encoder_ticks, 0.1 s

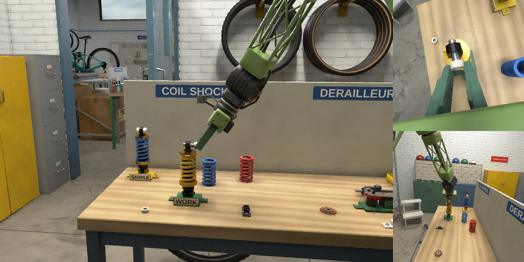R joints -5 24 122 78 21 -109, 780 149 174, 43 39 -82, 67 -74 0, 20. Torso joints 559. Base. Camera 86 773 429, 73 -65 -21, -67 -75 0
1989,2325,3437,2940,2283,808,20,559,0,0,2048

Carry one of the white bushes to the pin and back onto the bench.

1979,2325,3415,2733,2273,1016,10,559,0,0,2048
